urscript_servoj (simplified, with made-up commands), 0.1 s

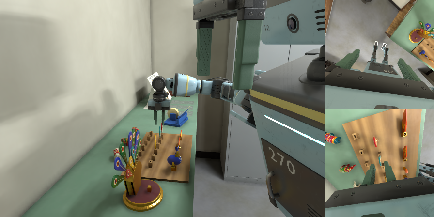R joints 140 101 -114 87 85 -96 -82, 313 -680 130, 1 2 -100, -93 36 0, 26. L joints 151 23 -80 88 -50 114 -103, 365 95 486, 0 0 -100, 0 -100 0, 110. Torso joints 461. Base. Camera 503 379 525, -18 -94 -28, -98 20 -1
right: servoj([2.4484, 1.7567, -1.9920, 1.5106, 1.4874, -1.6677, -1.4354])
right: rq_move(195)
left: servoj([2.6329, 0.4029, -1.4017, 1.5297, -0.8712, 1.9866, -1.7990])
left: rq_move(0)
set_torso([0.461])
set_base([0.000, 0.000, 0.0000])

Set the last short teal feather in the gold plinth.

right: servoj([2.4438, 1.7573, -1.9970, 1.5142, 1.4874, -1.6581, -1.4318])
